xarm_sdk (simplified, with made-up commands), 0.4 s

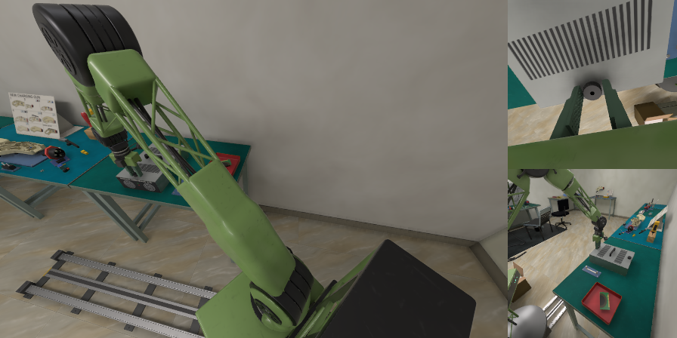R 852 213 92, 0 0 -100, -76 -65 0, 33. Camera 5 142 693, 57 -47 -67, -63 -78 0
arm.set_servo_cartesian([852.0, 212.9, 91.6, -179.8, 0.0, -49.6])
arm.set_gripper_position(272)

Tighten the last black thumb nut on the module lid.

arm.set_servo_cartesian([851.7, 213.2, 91.5, -179.8, 0.0, -11.6])
arm.set_gripper_position(183)
